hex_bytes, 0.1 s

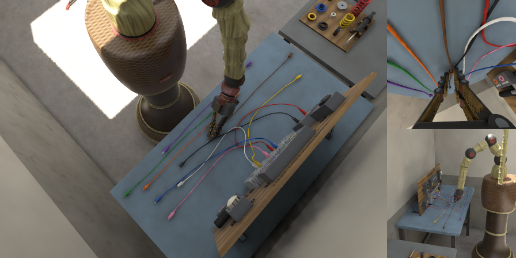R 47 1020 260, -32 66 -69, 68 -35 -65, 13. Base. Camera 1046, -4 96 27, 100 4 0

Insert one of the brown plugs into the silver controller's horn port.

800800800800800800FFF800800800
